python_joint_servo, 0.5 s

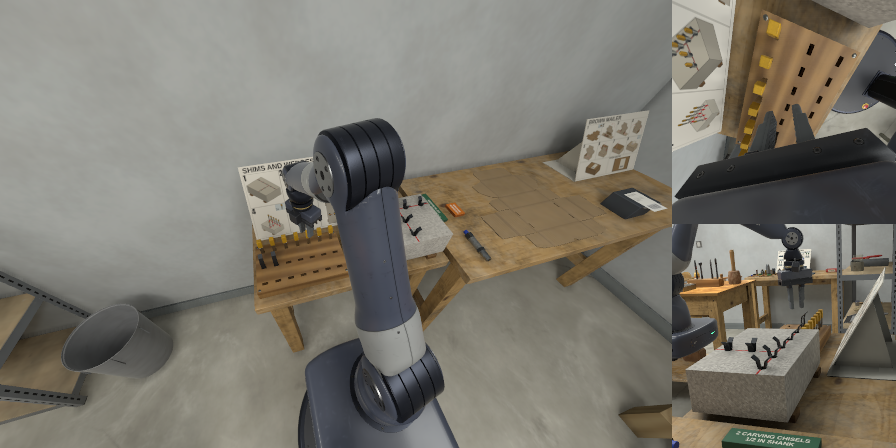R joints -11 36 83 0 60 66, 521 93 125, 0 0 -100, -81 -58 0, 26. Torso joints 494. Base. Camera 18 132 699, 65 -19 -74, -27 -96 0
arm.servo_j([-0.200, 0.633, 1.455, -0.005, 1.050, 1.152])
arm.gripper.move(0.026)
torso.move(0.494)
base.move(0.000, 0.000, 0.000)

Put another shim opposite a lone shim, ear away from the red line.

arm.servo_j([-0.431, 0.726, 1.390, 0.002, 1.020, 0.537])
